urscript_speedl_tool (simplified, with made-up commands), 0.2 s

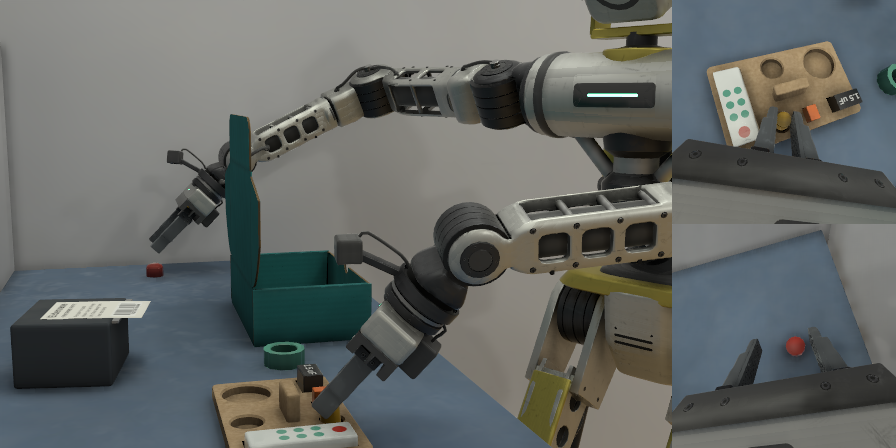R -321 264 1443, -68 71 -18, -25 0 97, 62. L -4 294 756, -61 77 17, 27 0 96, 18. Base. Camera 329, 0 16 99, 100 0 0

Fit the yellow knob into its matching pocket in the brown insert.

right: speedl(in_tool([0.000, 0.000, 0.000, 0.00, 0.00, 0.00]), a=5)
right: rq_move(112)
left: speedl(in_tool([-0.015, 0.001, 0.003, 0.00, 0.35, -0.01]), a=5)
left: rq_move(255)
set_base([0.000, 0.000, 0.00])
